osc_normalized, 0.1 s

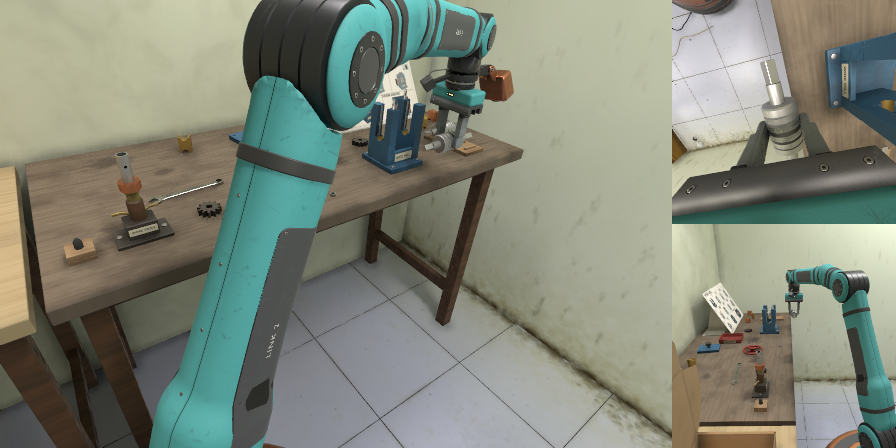R 654 -565 918, 1 0 -100, 91 41 0, 42. Base. Camera -162 -119 1257, 81 -18 -55, -19 -98 4

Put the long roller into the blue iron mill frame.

[0.105, 0.066, 0.150, 0.000, 0.000, 0.000, 0.41, 0.000, 0.000, 0.000]
